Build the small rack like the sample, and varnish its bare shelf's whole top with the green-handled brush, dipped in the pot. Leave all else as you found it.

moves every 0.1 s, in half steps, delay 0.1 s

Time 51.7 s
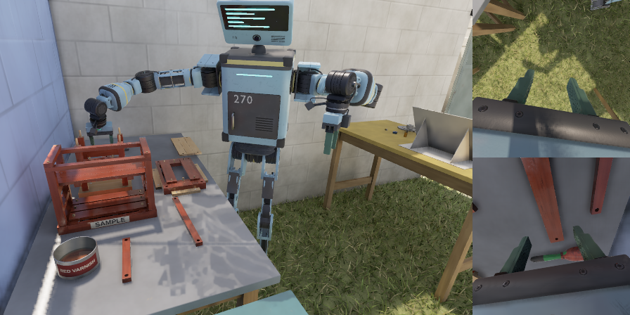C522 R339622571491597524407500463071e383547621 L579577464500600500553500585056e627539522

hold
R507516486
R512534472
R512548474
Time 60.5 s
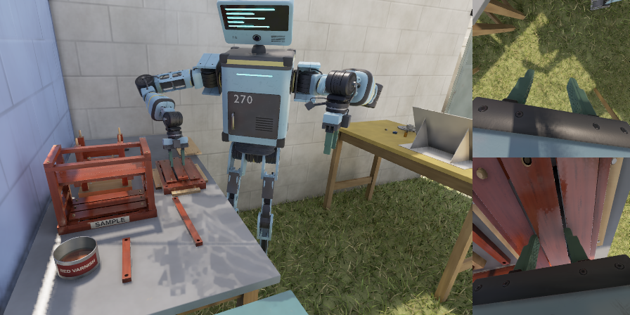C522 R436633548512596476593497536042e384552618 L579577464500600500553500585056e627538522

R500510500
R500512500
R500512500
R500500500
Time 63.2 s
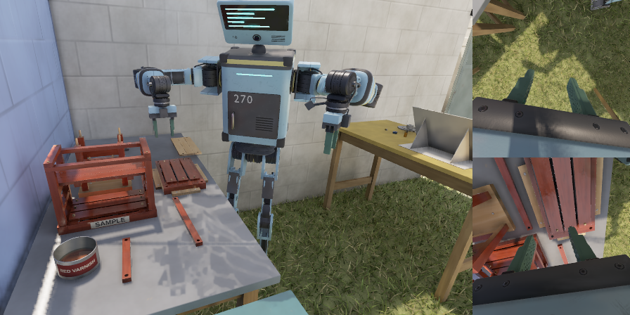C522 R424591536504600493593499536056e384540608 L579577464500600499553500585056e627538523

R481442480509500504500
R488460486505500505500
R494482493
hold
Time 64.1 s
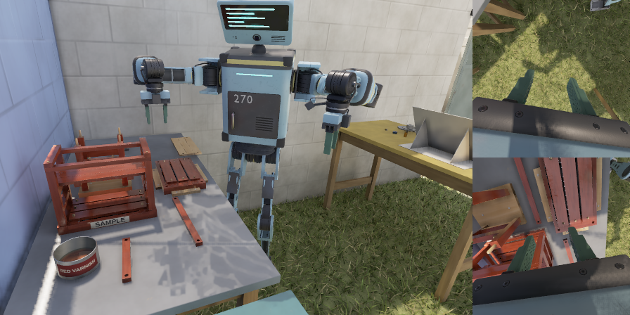C522 R420577532500600500593500537056e386536600 L579577464500600500553500585056e626538523

B504508489
B506511485
B508514481
B510517476
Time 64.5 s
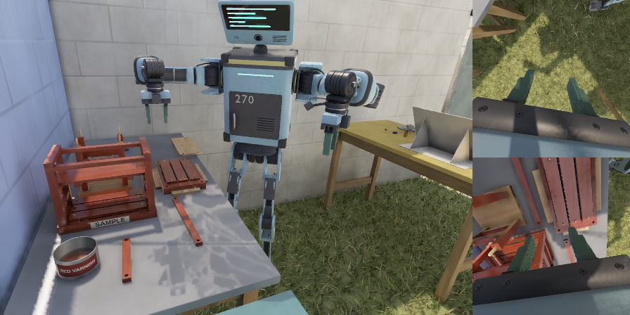C522 R420577533500600500594500534056e389536602 L577577460500600499556500583056e626538517

B512520472
B513523469
B515526466
B516528462
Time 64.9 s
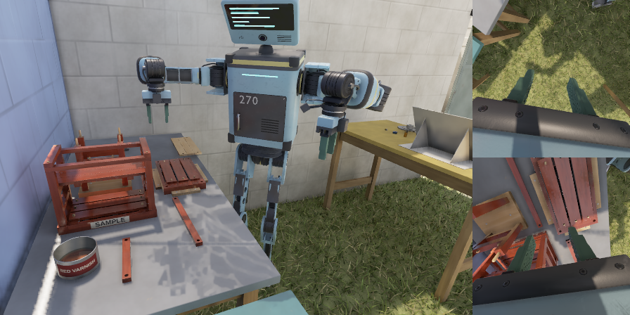C522 R421577535500600500597500526056e395536607 L571577450500600500562500578056e625538503

B517530459
B518532456
B520534454
B521535452
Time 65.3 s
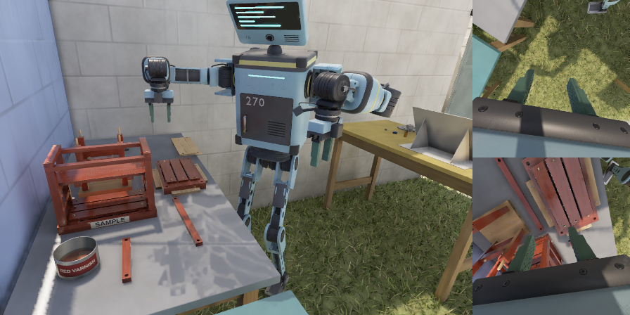C522 R422577538500600500599500514056e406536612 L561577435500600500571500570056e621538481

B522536450
B522537449
B522538448
B522538448
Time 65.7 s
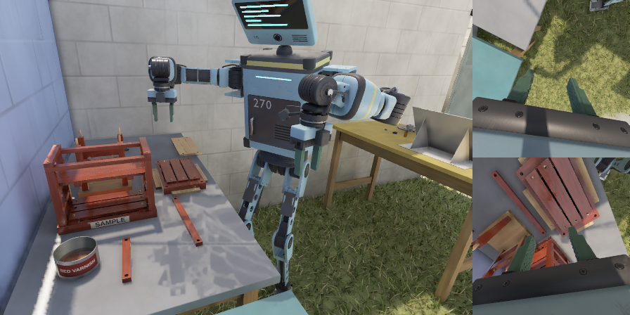C522 R425577541500600500600500499056e420536617 L547577419500600500581500558056e613538455

B523537448
B523538448
B522538448
B521536450
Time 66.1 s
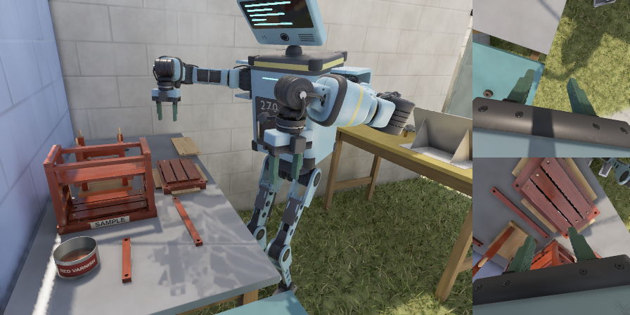C522 R428577544500600499599500483056e435536620 L529577404500600500589500545056e600538429

B521535451
B521535452
R498502499 B519533455
B518531457
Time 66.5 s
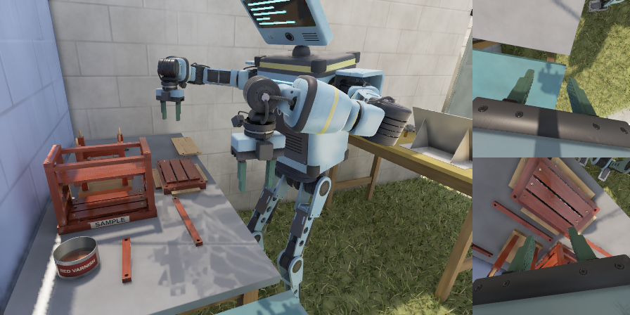C522 R431577547500600500595500468056e450536621 L510577393500600500595500531056e584538407

B517529460
B516527463
B514525467
B512522470
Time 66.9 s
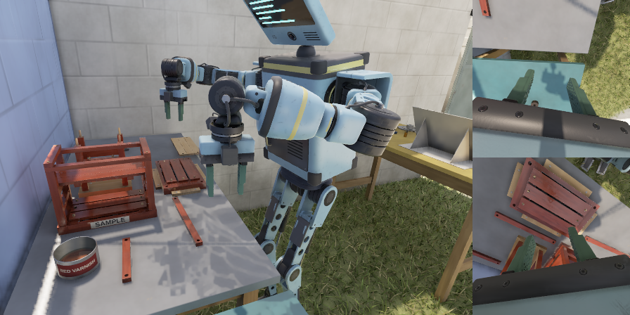C522 R434577548500600500590500457056e462536620 L493577386500600500598500519056e569538391

B511519474
B509516478
B507513482
B505510486
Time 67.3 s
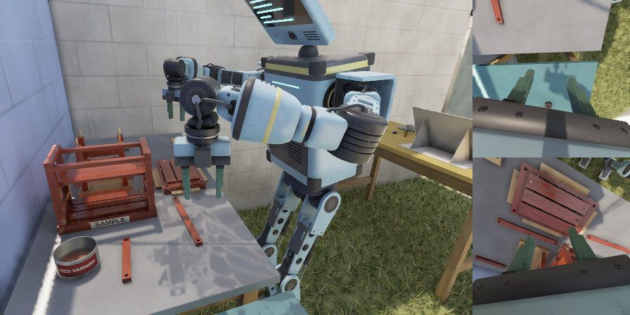C522 R436577549500600500586500450056e469536618 L482577383500600500599500511056e557538382

B504507490
B502504495
hold
hold
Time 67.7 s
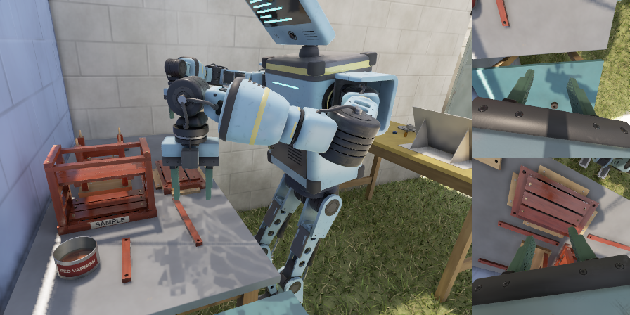C522 R437577550500600500585500447056e472536618 L477577382500600500600500508056e553538378

hold
hold
hold
R480500485497506503494
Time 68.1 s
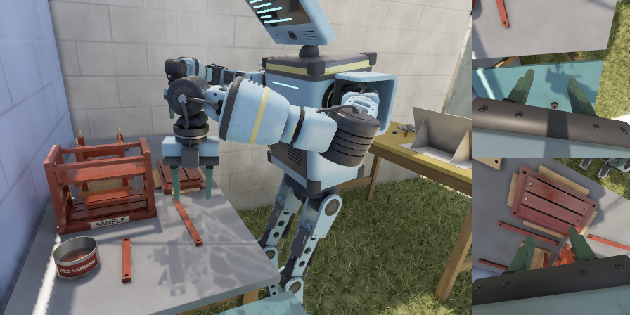C522 R437577550500600500585500447056e472536617 L478577382500600500600500508056e553538378

R459502468495514507500
R440502453492522510500
R424502442491526511500
R418502437490530513500
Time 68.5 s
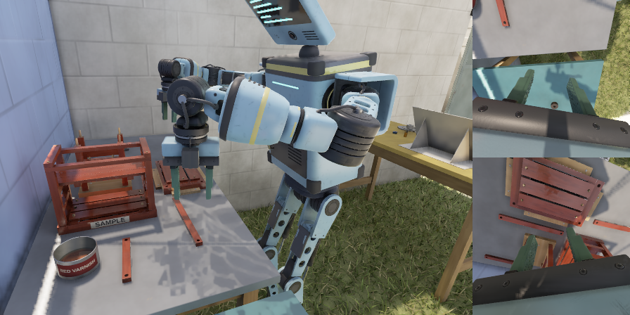C522 R427577542494600495578501437050e469537612 L478577382500600500600500508056e553538378

R417504435490530513500
R415502434490530513500e472496432
R414502436488530514500e476494429
R414500436489530515500e479498426
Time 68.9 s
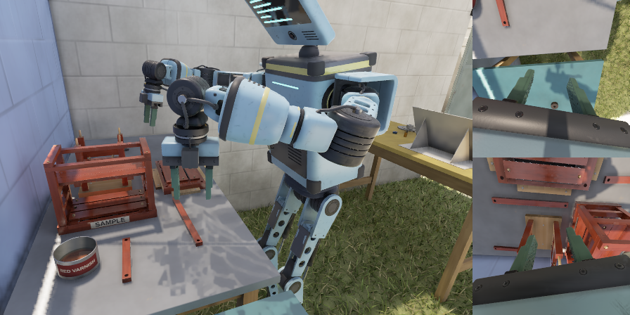C522 R409578528484598491562503421050e462537598 L478577382500600500600500508056e553538378

R416502437489530515500e481500421
R421506441490528513500
R428504448491526511500
R452514465494518508500
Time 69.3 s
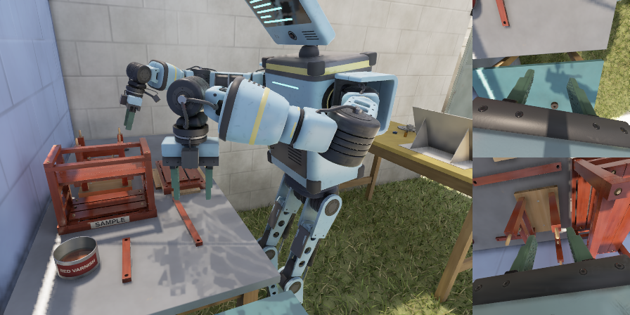C522 R391578515472595488543501410050e458537580 L477577382500600500600500508056e553538378

R475524481498510506500
R489518495498504504500
hold
hold
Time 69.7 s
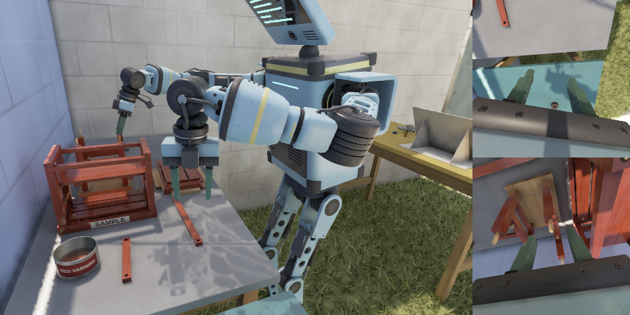C522 R386582511468594488537500407050e458539572 L478577382500600500600500508056e553538378

hold
R501524498
R503548499500498500500
R502562501
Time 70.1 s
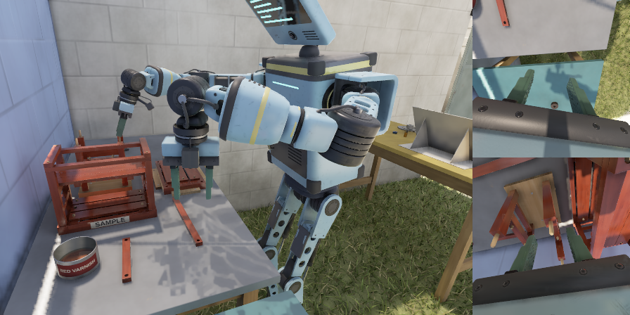C522 R386585511468594488537500407050e458540573 L478577382500600500600500508056e553538378

R500560500
R500554500
R501542498
R500522500
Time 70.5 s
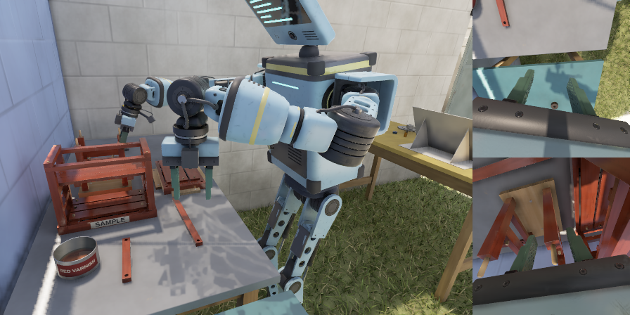C522 R386597511469594487538500407050e458546573 L478577382500600500600500508056e553538378

hold
hold
R502500501500500500460
R500500500500500500460
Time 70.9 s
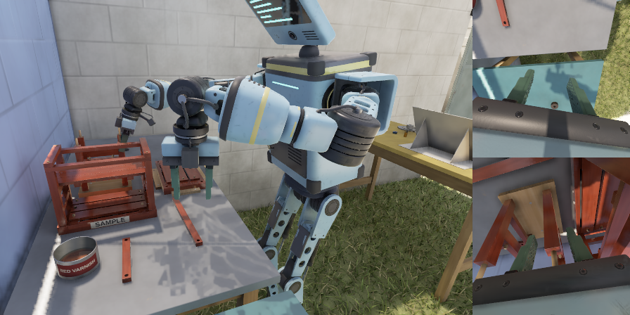C522 R386599511468594487538500407050e458548573 L478577382500600500600500508056e553538378

R500500500500500500460e499492502
R501500498500500500471
hold
hold
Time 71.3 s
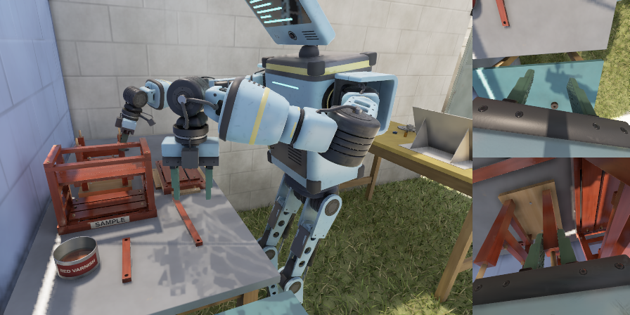C522 R387599511468594487538500407022e458547573 L478577382500600500600500508056e553538378

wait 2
R500472500
R502444501
R514416502
R531406504
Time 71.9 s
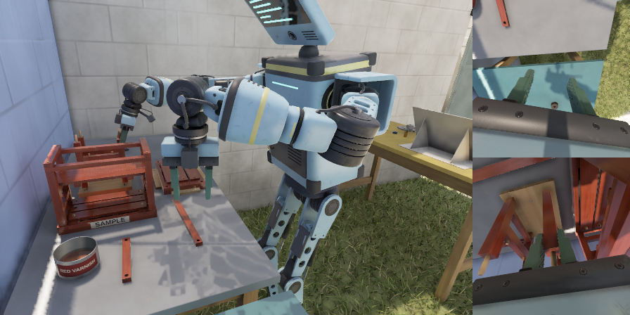C522 R387593511469594487538500407022e458544573 L477577382500600500600500508056e553538378

R543400505
R552402506497500501500e505456541
R556404506e506456537
R556404506e505458528
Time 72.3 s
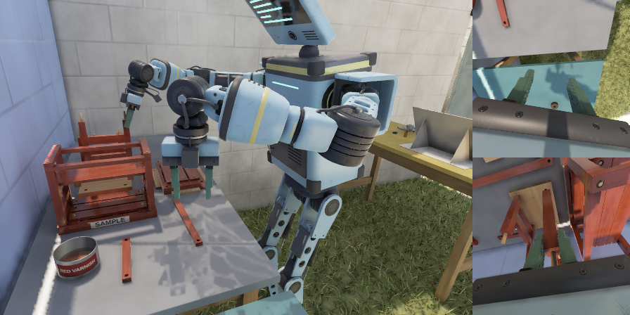C522 R396573512469594487538500407022e458536580 L478577382500600500600500508056e553538378

R557406504e506458522
R556408506
R564410507
R573416507
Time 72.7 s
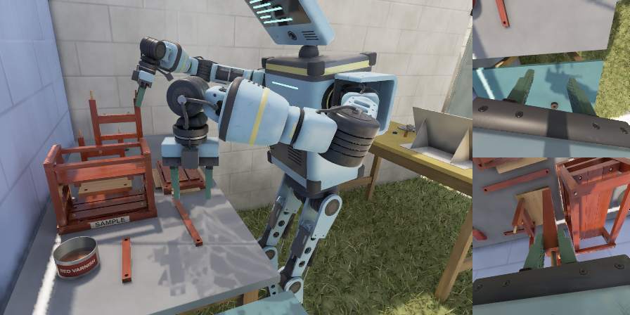C522 R408553513469594487537500407022e460527585 L477577382500600500600500508056e553538378

R583428509
R591440510
R598454511e517464531
R602466510e523454538
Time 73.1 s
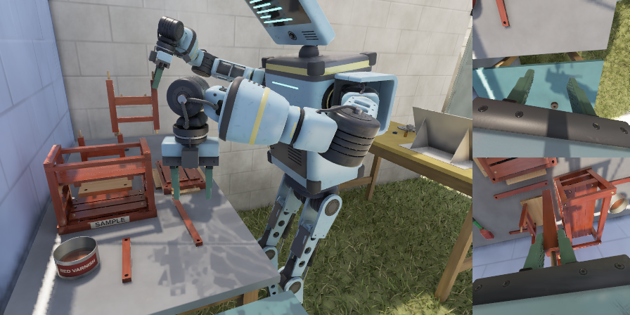C522 R426537516468594487537500407022e462520590 L478577382500600500600500508056e553538378

R606476510e527452539
R608494511498500499500e521468533
R596522510e512492529
R579556509
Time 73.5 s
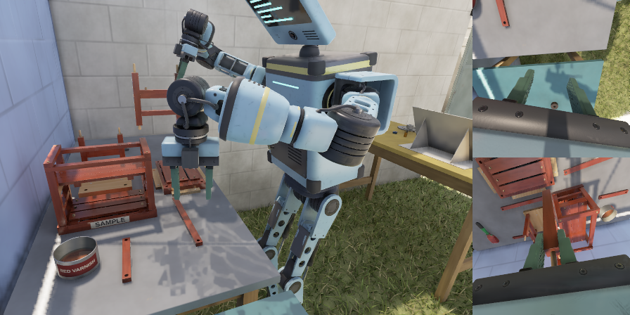C522 R449532519468594487537500407022e467511597 L478577382500600500600500508056e553538379

R552584505
R532600502
R521608502
R517608501e495544511
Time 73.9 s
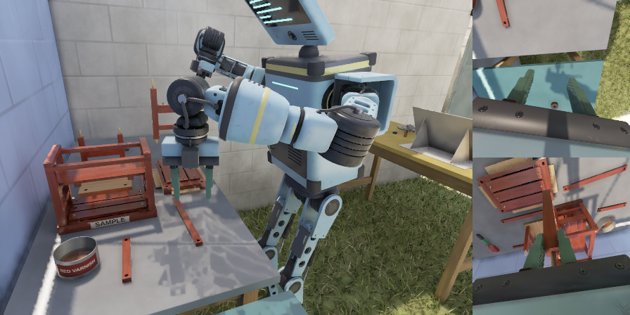C522 R461549520468594487537500407022e466517601 L478577382500600500600500508056e553538378

R517606501
R517608501
R514604502
R513594501
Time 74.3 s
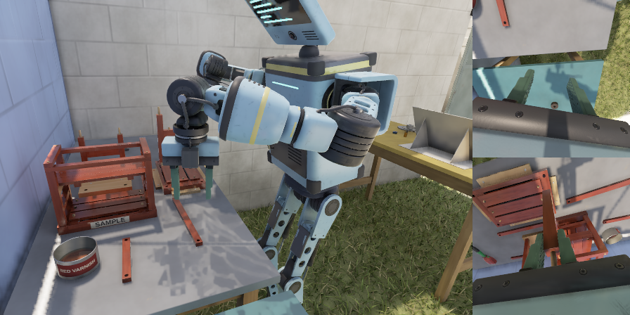C522 R465573520469594487537499407022e465528603 L478577382500600500600500508056e553538378

R508572501
R504548502
R500522500
R500506500
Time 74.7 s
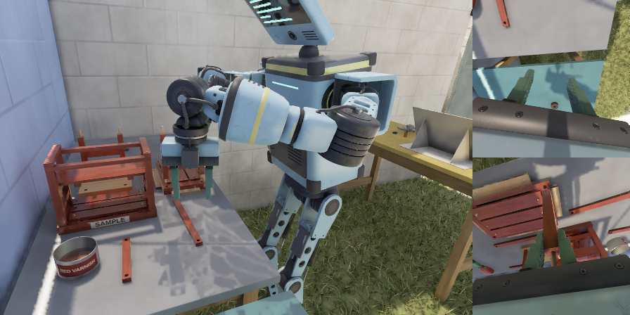C522 R466589521469594486537499407022e464537603 L477577382500600500600500508056e553538378

R500498500501500503500
R500498500
hold
hold
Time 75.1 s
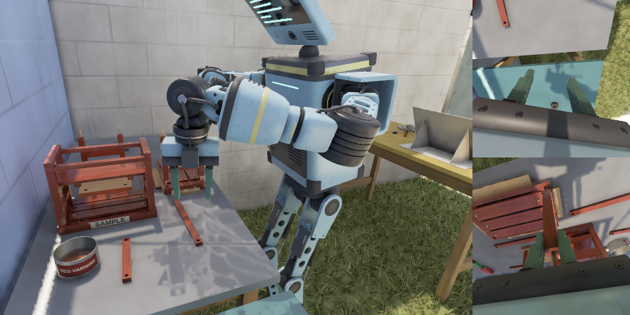C522 R466590521468594487537500407022e464537603 L478577382500600500600500508056e553538378

R501502503
R502504505
R503508503
R502508501
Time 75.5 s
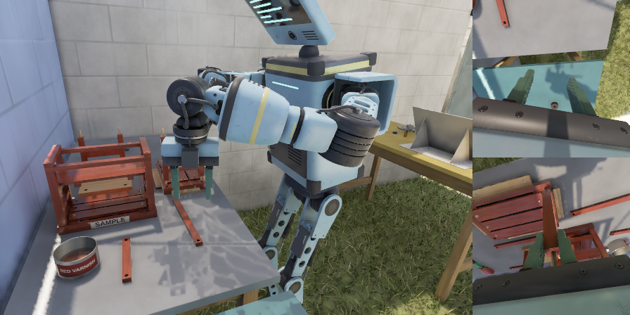C522 R467591521468594487537500407022e464538603 L478577382500600500600500508056e553538378

R500510500
R500510500499500502500
R500510500
R500510500
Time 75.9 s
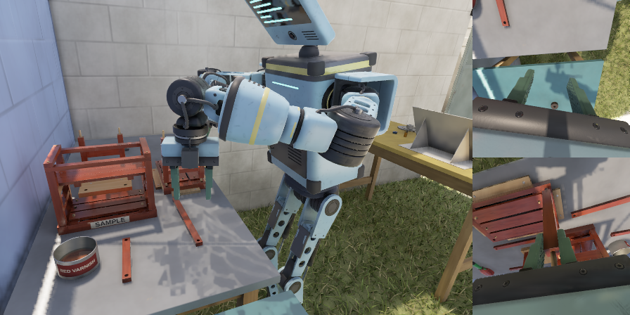C522 R467593521468594487537500407022e464539603 L477577382500600500600500508056e553538378

R500510500
R498510499
R498508499
R500508500
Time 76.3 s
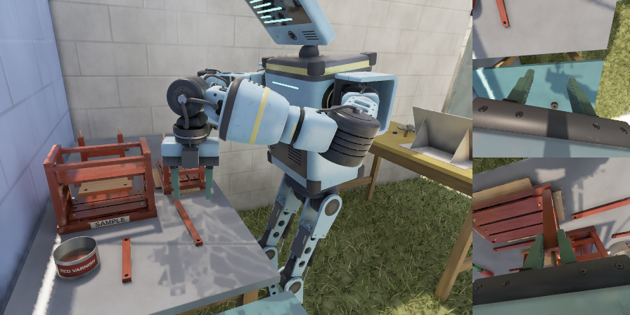C522 R467596521469594487537500407022e464540603 L478577382500600500600500508056e553538378

R500510500
R500510500
R500510500
R500510500
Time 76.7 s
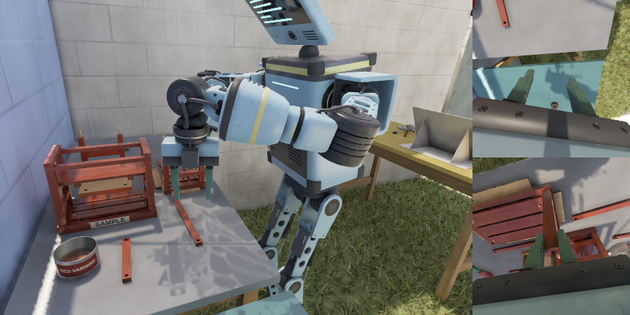C522 R467598521468594487537500407022e465542603 L478577382500600500600500508056e553538378

R500498500
hold
hold
hold
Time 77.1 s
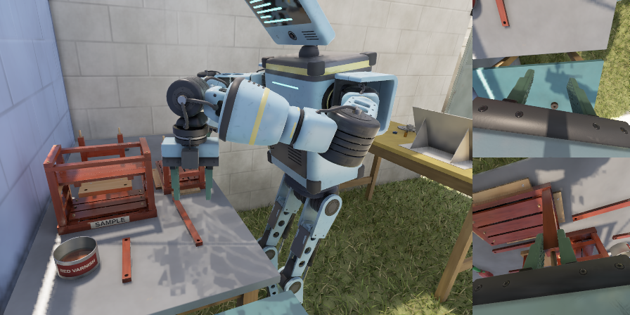C522 R467598521468594487537500407022e464542603 L477577382500600500600500508056e553538378

hold
hold
R500500500500500500520
hold
hold
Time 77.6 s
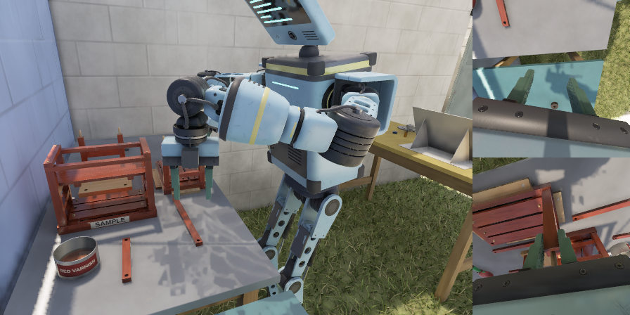C522 R467598521468594487537500407030e465542603 L478577382500600500600500508056e553538378

hold
hold
hold
hold
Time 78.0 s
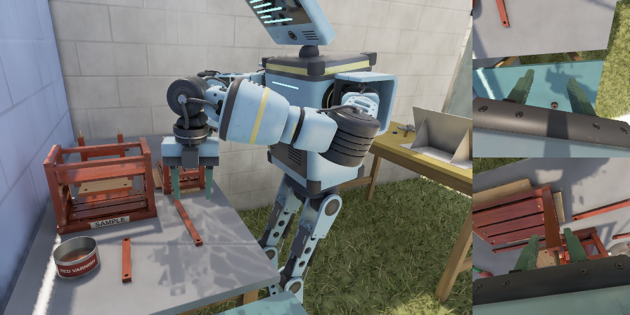C522 R467598521468594487537500407042e465542603 L478577382500600500600500508056e553538378

hold
hold
hold
hold
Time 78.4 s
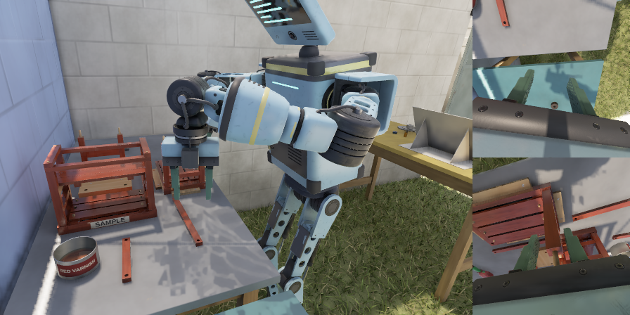C522 R467598521468594487537500407042e465542603 L478577382500600500600500508056e553538378

hold
R500476500
R500448500
R496420500
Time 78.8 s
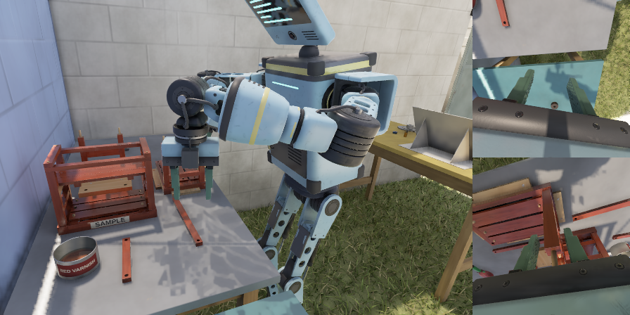C522 R467596521468594487537500407042e464541603 L477577382500600500600500508056e553538378

R488412504
R458426508
R425454514500500500508
R403480518e513490525
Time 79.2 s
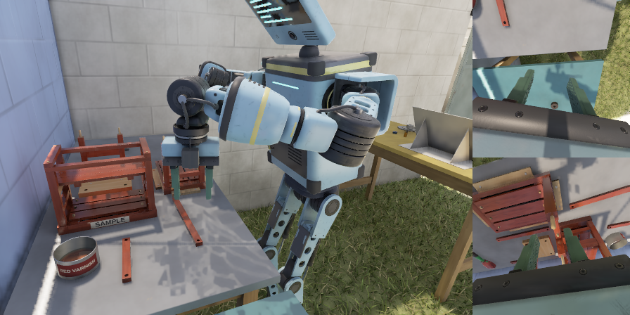C522 R462579522468594487538500407042e465533605 L478577382500600500600500508056e553538378

R396496519
R396502519
R396502519
R394504521
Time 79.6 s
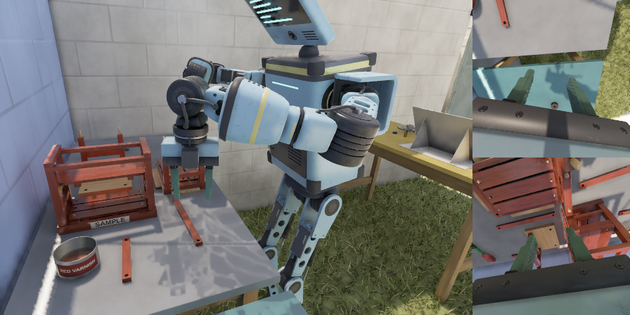C522 R444577525469594487537499407050e468533609 L477577382500600500600500508056e553538378

R396504521
R396504519502500501500
R397504518e487496473
R397504518
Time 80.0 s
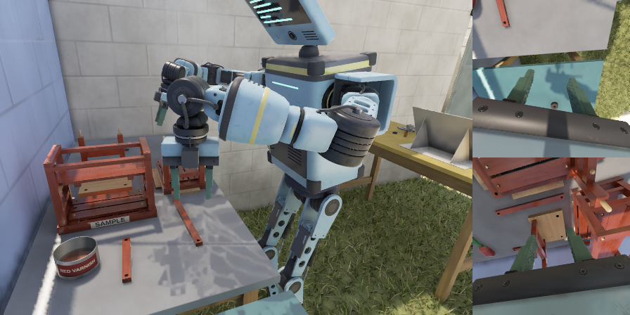C522 R418577530469594487538499407050e466534607 L478577382500600500600500508056e553538378

R397502518
R396508519
R397506518
R404504516
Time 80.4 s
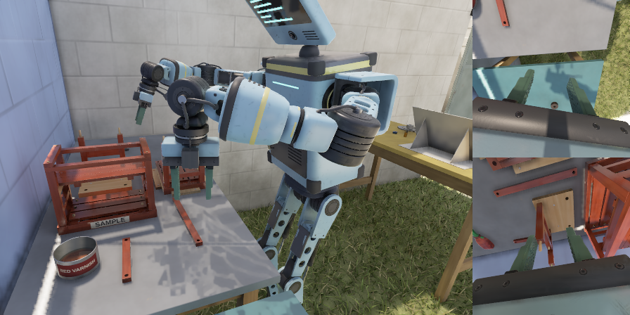C522 R395578534469594487538499407050e463534599 L478577382500600500600500508056e553538378

R414506514502502501500
R442518510
R468526504
R488518502
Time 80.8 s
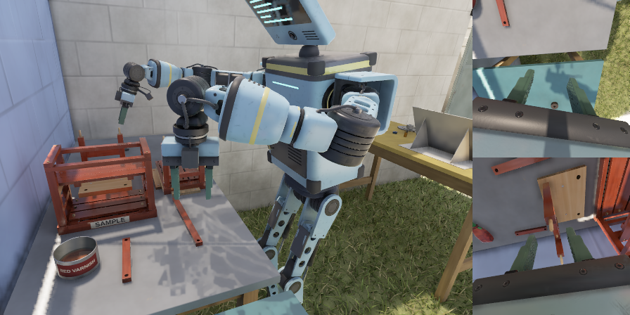C522 R377579537469594487537500407050e459535586 L477577382500600500600500508056e553538378

hold
hold
R499500497
hold
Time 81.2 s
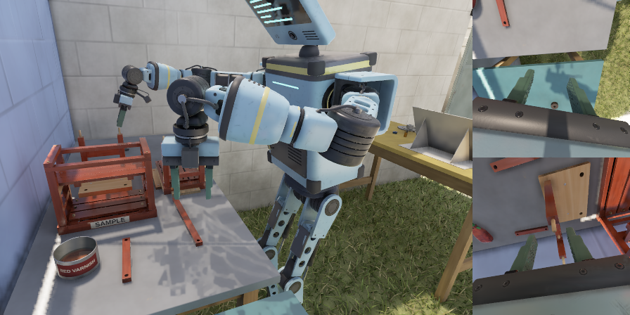C522 R376581537468594488537500407050e459536585 L478577382500600500600500508056e553538378

hold
R502522496500498500500
R503546493
R502562494e499522502
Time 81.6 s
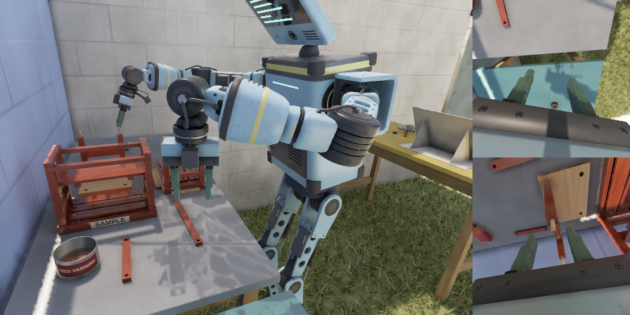C522 R376583537468594487537500407050e459537584 L478577382500600500600500508056e553538378

R499562497e501522503
R500554500e502522501
R500542500
R500524500
